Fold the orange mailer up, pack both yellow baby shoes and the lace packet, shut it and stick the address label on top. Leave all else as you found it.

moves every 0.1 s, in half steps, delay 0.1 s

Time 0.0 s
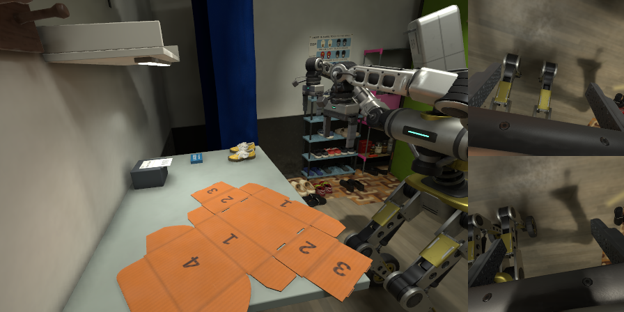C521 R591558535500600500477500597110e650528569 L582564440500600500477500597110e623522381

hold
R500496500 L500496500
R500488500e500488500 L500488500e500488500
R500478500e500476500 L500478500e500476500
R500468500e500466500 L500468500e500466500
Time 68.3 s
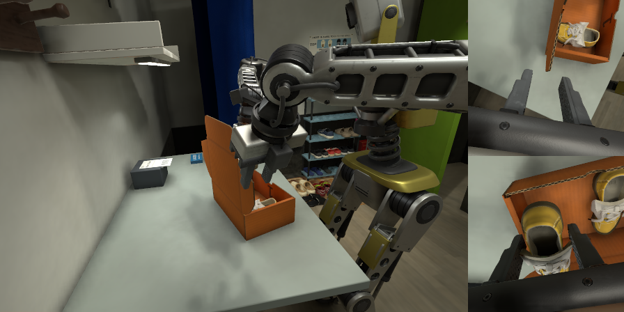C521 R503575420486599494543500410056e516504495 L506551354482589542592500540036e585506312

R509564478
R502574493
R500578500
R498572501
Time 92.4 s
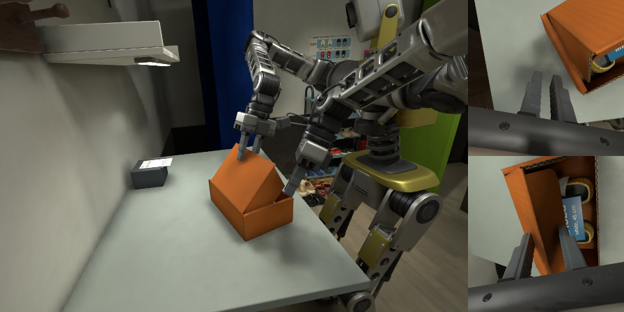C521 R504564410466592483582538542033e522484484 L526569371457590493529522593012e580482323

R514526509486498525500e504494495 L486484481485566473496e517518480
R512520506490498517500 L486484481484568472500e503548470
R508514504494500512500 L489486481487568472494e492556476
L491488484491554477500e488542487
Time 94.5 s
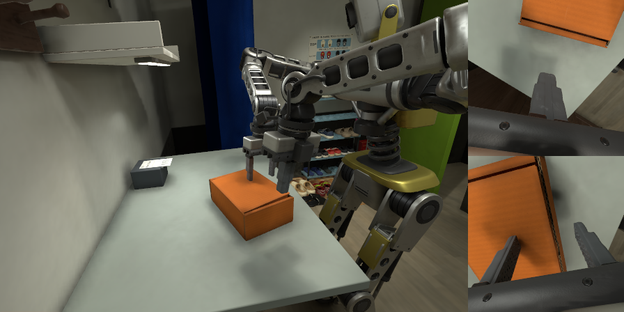C521 R515582416493600497589507546071e517496484 L521564365484599502588514546000e582491317

R501518502
R501518502
hold
hold
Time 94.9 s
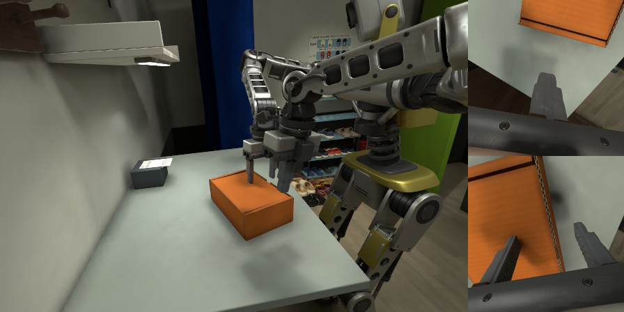C521 R515583416493600497589507546070e517498483 L521564365484599501588514546000e582491317

R502500503500500497500
R498482507498500501500
R479462525488500514500
R456448545475500526494
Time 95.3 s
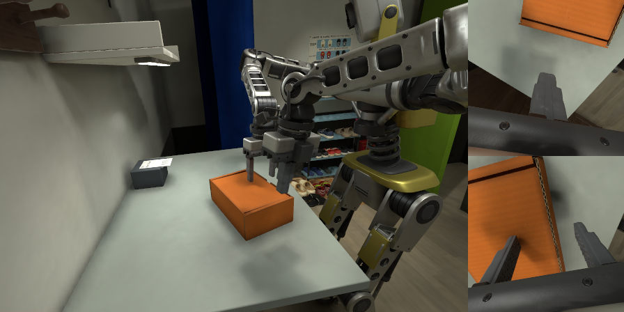C521 R514581417491599495588510546071e517497484 L521564365484599502588513546000e582491317

R441458561465500530500
R431470568462500533492
R429476572462500533500e540516639
R428476570462498533493e551532634
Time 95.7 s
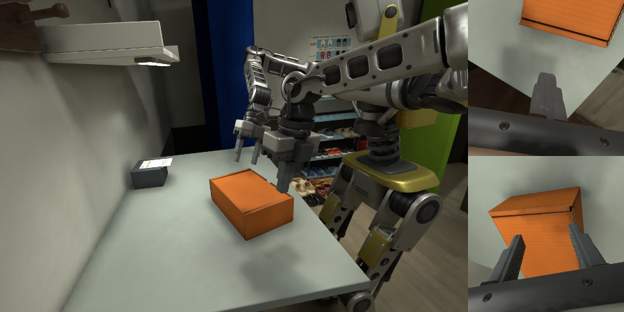C521 R501573430469590470582541539058e521494509 L521564365484599502588514546000e582491317

R426480569462498533500e558562626
R421486568465500533493e562578611
R414494566469500535500
R409502559473498535495
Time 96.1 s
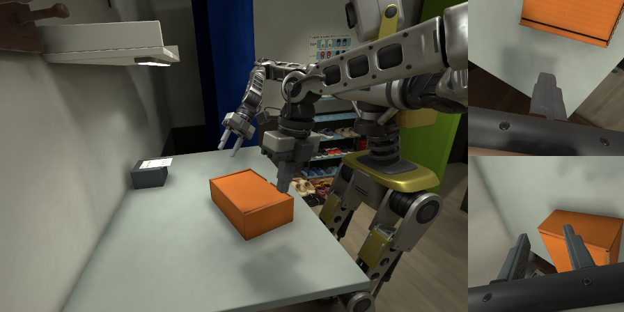C521 R485569445449569448568569525044e533505536 L521564365484599502588514546000e582491317

R408512550478498534500
R409518545481500531497e517572517 Le498500501
R418520538486500525500e512572506
R428520530489498523500e505568496
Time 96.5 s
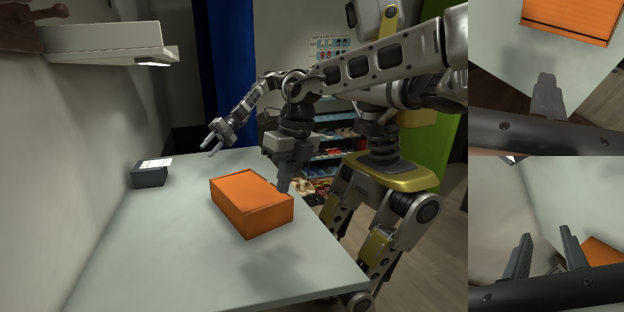C521 R466572456436546438549586513036e540519544 L521564365484599502588514546000e582491317

R430518526489498523500
R424522528489500523500
R419524532488500524494
R436522527490500520500
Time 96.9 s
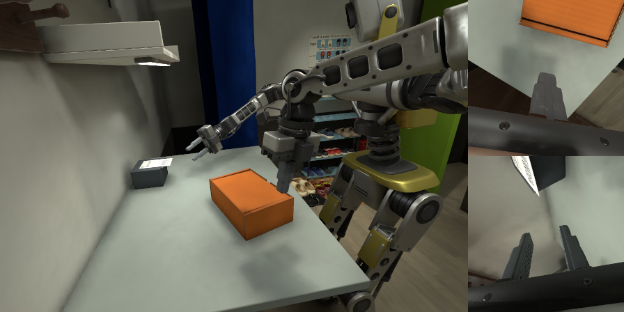C521 R450576463431530435534594507030e541534542 L521564365484599502588514546000e582491317

R459514518493502515500e491532477
R480502507e495510489
Re498504497
hold
